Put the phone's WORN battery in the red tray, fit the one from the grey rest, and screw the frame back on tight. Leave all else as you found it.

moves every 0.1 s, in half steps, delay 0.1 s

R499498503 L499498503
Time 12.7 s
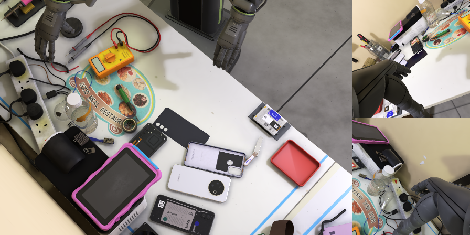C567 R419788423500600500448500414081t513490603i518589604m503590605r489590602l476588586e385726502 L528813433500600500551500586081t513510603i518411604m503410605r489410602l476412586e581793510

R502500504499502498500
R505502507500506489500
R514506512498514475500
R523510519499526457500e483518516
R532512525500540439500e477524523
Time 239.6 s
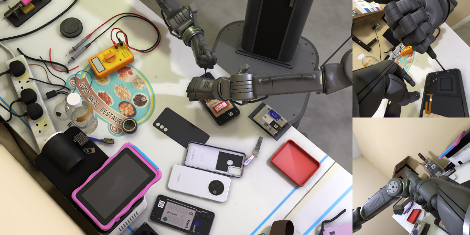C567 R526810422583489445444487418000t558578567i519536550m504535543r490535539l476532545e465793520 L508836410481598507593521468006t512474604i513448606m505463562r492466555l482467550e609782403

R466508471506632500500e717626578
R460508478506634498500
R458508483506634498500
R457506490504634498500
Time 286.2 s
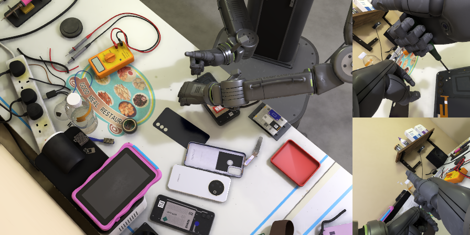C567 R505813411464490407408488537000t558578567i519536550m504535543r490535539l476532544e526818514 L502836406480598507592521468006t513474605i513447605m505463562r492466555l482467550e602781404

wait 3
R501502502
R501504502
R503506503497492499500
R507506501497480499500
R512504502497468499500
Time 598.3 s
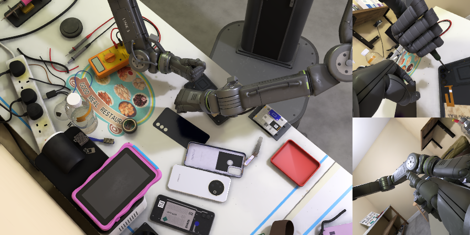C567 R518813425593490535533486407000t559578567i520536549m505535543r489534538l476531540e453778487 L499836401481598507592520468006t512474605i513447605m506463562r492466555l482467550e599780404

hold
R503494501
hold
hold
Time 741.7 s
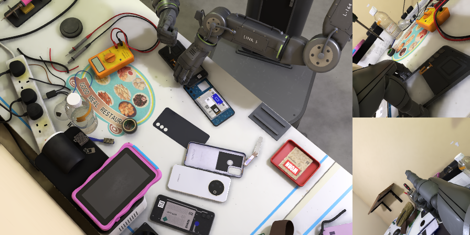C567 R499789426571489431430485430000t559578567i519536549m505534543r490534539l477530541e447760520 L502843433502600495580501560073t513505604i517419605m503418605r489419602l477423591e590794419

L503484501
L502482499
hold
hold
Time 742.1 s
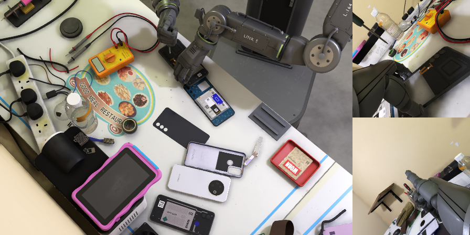C567 R499789426571489431430485430000t559578567i519536549m505534543r490534539l477530541e447760520 L502840433502600495580501560073t513505604i517419605m503418605r489419602l477423591e590793418

L503496501
hold
hold
hold
L518500475501500502500
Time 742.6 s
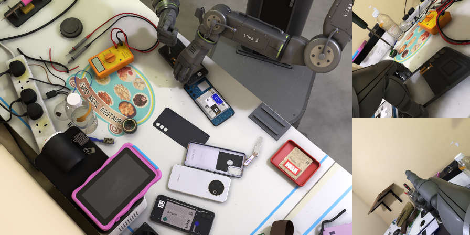C567 R499789426571489431430485430000t559578567i519536549m505534543r490534539l477530541e447760520 L502840433502600495580501560073t513505604i517419605m503418605r489419602l477423591e590793418

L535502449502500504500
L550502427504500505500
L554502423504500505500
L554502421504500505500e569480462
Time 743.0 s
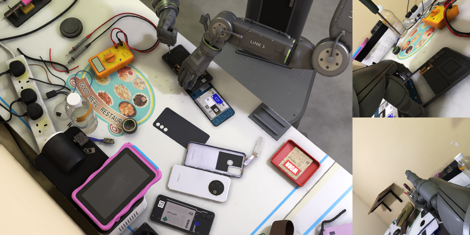C567 R499789426571489431430485430000t559578567i519536549m505534543r490534539l477530541e447760520 L507840424500600497580502560073t513505604i517419605m503418606r489419602l477423591e600792413

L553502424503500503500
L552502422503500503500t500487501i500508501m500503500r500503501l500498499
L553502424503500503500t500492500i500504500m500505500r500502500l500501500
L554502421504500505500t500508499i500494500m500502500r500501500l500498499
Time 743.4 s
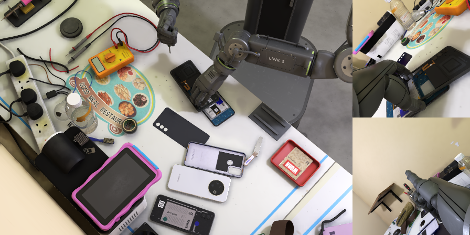C567 R499789426571489431430485430000t559578567i519536549m505534543r490534539l477530541e447760520 L516841411498600499580502559054t513491606i517428606m503421606r489422602l477422591e611789407

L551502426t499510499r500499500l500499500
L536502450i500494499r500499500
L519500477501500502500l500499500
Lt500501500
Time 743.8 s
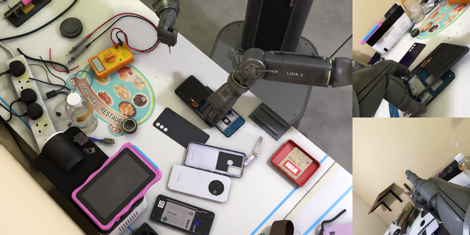C567 R499789426571489431430485430000t559578567i519536549m505534543r490534539l477530541e447760520 L523841400496600501580502559065t512499605i517422606m503422606r489422602l477421590e619786405

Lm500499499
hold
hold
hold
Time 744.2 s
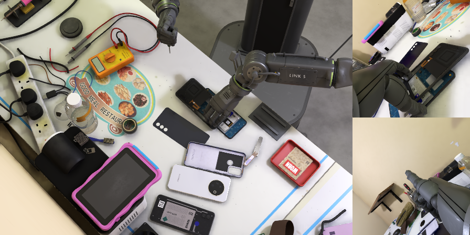C567 R499789426571489431430485430000t559578567i519536549m505534543r490534539l477530541e447760520 L523841399496600501580503559066t512500605i517422605m504422605r489421602l477421590e619786405

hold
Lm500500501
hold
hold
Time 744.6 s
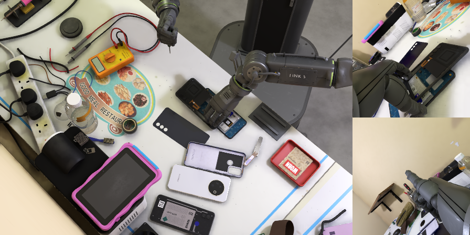C567 R499789426571489431430485430000t559578567i519536549m505534543r490534539l477530541e447760520 L523841399496600501580503559066t512500605i517422605m504421605r489421602l477421590e619786405

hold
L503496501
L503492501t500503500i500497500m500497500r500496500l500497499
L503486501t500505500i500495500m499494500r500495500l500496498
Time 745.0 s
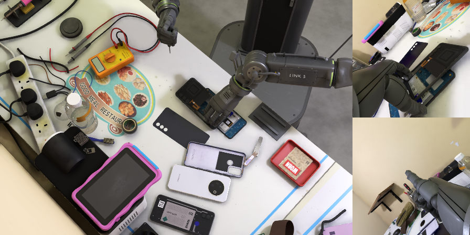C567 R499789426571489431430485430000t559578567i519536549m505534543r490534539l477530541e447760520 L523841399496600501580503559066t512500605i517422605m504421606r489421602l477421590e619786405

L502484499t500503500i500497500m500497500r500497500l500497499
L500480500t500506499i500494500m500494500r500494500l500494497
L498480501500498500500t500507498i500494499m500493499r500494500l500493497
L488480503497492499500i500495499m500494500r500494500
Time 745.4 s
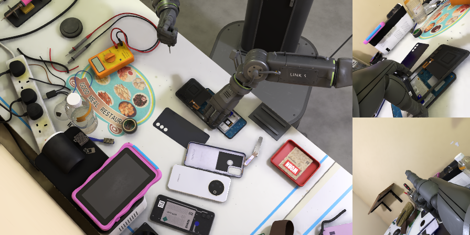C567 R499789426571489431430485430000t559578567i519536549m505534543r490534539l477530541e447760520 L523838399496600501580503559080t512507604i517414605m503415606r489414602l477415587e619785404

L477484503497486497500m500497500
L468484502497482497500
L468486502498482496500
L479490502
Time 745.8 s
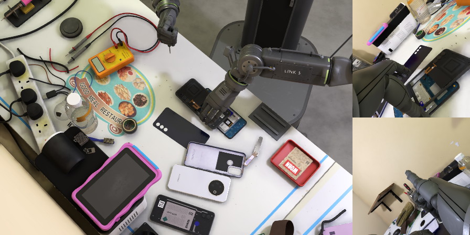C567 R499789426571489431430485430000t559578567i519536549m505534543r490534539l477530541e447760520 L519835400498600499575502566081t512511603i517411604m503410605r489410602l477414587e612786405

L490494502
L498498501498498501500
hold
hold
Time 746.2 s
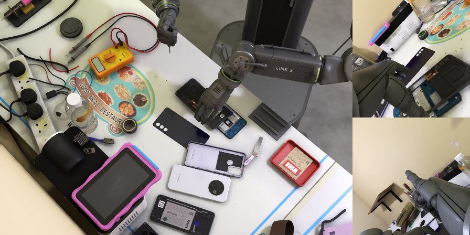C567 R499789426571489431430485430000t559578567i519536549m505534543r490534539l477530541e447760520 L517835399498600499573502569081t512511603i517411604m503410605r489410602l477413586e610786405

L503498501
L503506503
L506520504499500498500
L509530505498500496500
L507532506
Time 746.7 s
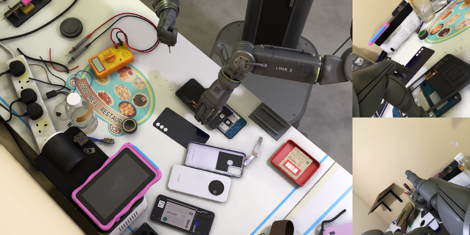C567 R499789426571489431430485430000t559578567i519536549m505534543r490534539l477530541e447760520 L517837400499600498573502569081t512511603i517411604m503410605r489410602l477413586e610787406

L507528506
L503522503
L503516501
L503510501e497498499
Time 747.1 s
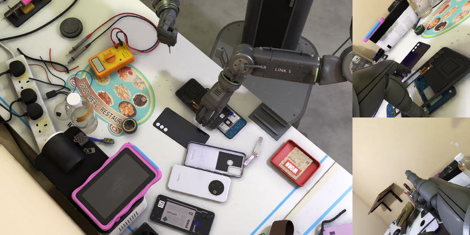C567 R499789426571489431430485430000t559578567i519536549m505534543r490534539l477530541e447760520 L518842400500600498573501569081t512511603i517411604m503410605r489410602l477413586e610789408

L503506501
hold
Lt501499501
hold
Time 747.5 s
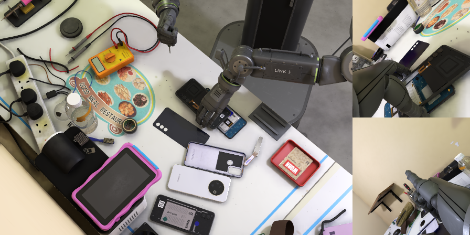C567 R499789426571489431430485430000t559578567i519536549m505534543r490534539l477530541e447760520 L518843400500600498573501569081t512512603i517411604m503410605r489410602l477413586e610789407

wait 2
L503500503
hold
L506500504t500498500
L506500504
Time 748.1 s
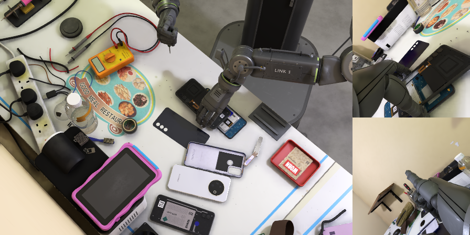C567 R499789426571489431430485430000t559578567i519536549m505534543r490534539l477530541e447760520 L518843401500600498573501569081t513511603i517411604m503410605r489410602l477413586e610789407

L507500506
hold
L504500505
Lt500501500
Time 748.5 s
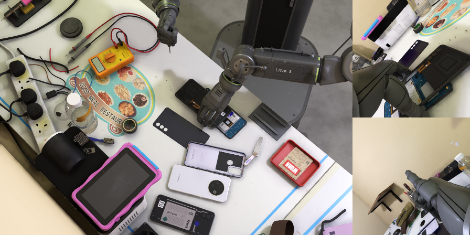C567 R499789426571489431430485430000t559578567i519536549m505534543r490534539l477530541e447760520 L519843401500600498573501569081t513509603i517411604m503410605r489410602l477413586e611789408

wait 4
L503500501
L503500503
hold
hold
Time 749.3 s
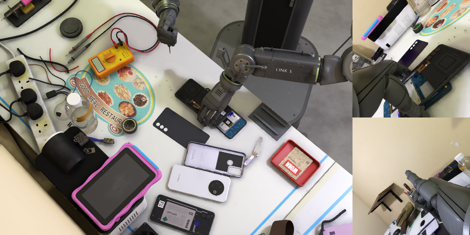C567 R499789426571489431430485430000t559578567i519536549m505534543r490534539l477530541e447760520 L519843401500600498573502569081t513511603i517411604m503410605r489410602l477413586e611789408

L503500501
Lm500501500
hold
hold
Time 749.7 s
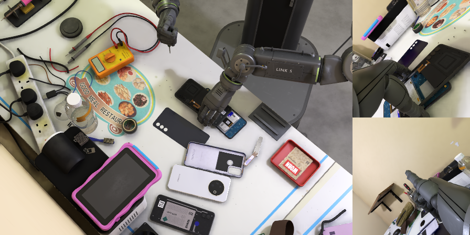C567 R499789426571489431430485430000t559578567i519536549m505534543r490534539l477530541e447760520 L519843402500600498573502569081t513511603i517411604m503410605r489410602l477413586e611789408

Lt500490501i500505501m500506500r500506500l500504502
Li500511501m500512500r500511500
Lt500491501i500506501r500510500l500504502
Lt500499501i500500501m500506501r500504500l499503501
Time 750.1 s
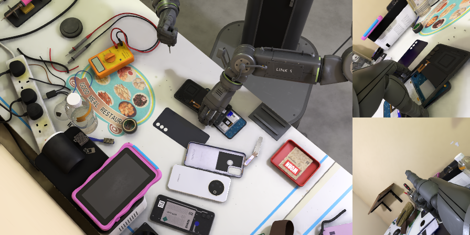C567 R499789426571489431430485430000t559578567i519536549m505534543r490534539l477530541e447760520 L519843402500600498573502569076t513504604i517416605m503417605r489418602l477419589e611789408

L503500501t500494501i500504501m500500501l499503501
Lt500488501i500508501
Lt500482501i500510501m500501500
Lm500503500r500501500
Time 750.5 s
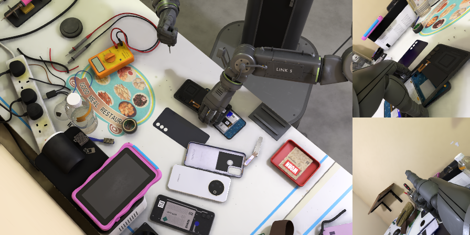C567 R499789426571489431430485430000t559578567i519536549m505534543r490534539l477530541e447760520 L519843402500600498573502569074t513503604i517416605m503418605r489419602l477425592e611789408

Li500510502
hold
Lr500502500
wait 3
L503498501
L503496501
L503494501
L502490499
L503488501
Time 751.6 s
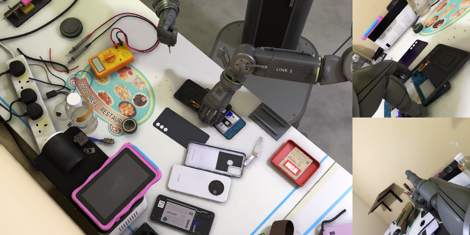C567 R499789426571489431430485430000t559578567i519536549m505534543r490534539l477530541e447760520 L519843402500600498573501569073t513503604i518416605m503418605r489420602l477424591e611789407

L503484501
L503484501
L503484501
hold
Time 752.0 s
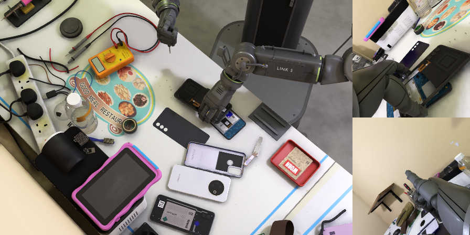C567 R499789426571489431430485430000t559578567i519536549m505534543r490534539l477530541e447760520 L519840402500600498573501569073t513503604i518416605m503418605r489419602l477424591e612788407

hold
hold
hold
L510498492503506501500
L519498483506510504500
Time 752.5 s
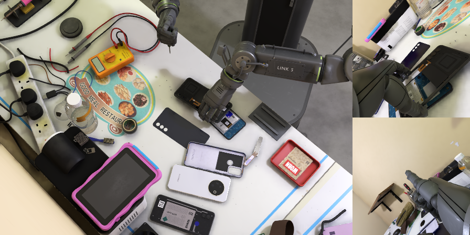C567 R499789426571489431430485430000t559578567i519536549m505534543r490534539l477530541e447760520 L519839402500600498573501569073t513503604i518416605m503418605r489419602l477423591e612788407

L530498472507512506500
L538500467505510507500
L543502463504508505500
L545502462503508503500
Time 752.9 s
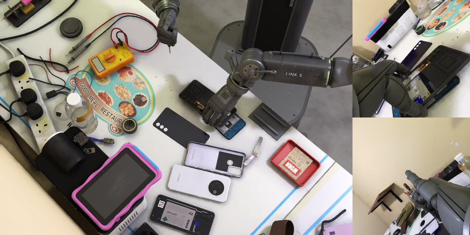C567 R499789426571489431430485430000t559578567i519536549m505534543r490534539l477530541e447760520 L524840397497600501577501564073t513503604i518416605m503418605r489419602l477423591e620786405

L543502463503506503500e543478489
L539504464502504504500
L533504471501502502500
L527506478
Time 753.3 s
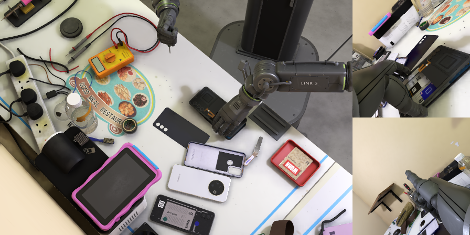C567 R499789426571489431430485430000t559578567i519536549m505534543r490534539l477530541e447760520 L531840390496600503579502561073t513503604i518416605m503418605r489420602l477423591e627783403

Lt502485501i499510501r501503500
hold
L504498498
hold
